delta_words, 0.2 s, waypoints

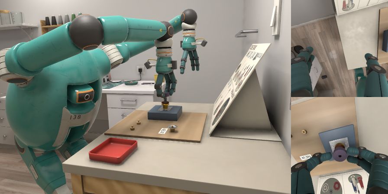R 68 179 871, 1 100 0, 48 -1 87, 34, tips 0 -26 130, 12 25 131, -12 25 131. L 202 105 1122, 0 100 0, -57 0 -82, 126, tips 0 75 145, 12 -74 147, -12 -74 147. Camera 266, -1 20 98, 100 4 0

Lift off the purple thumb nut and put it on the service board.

R left 1 away 1 cw 30 open 1t500500500i500500500m500500500 L right 0
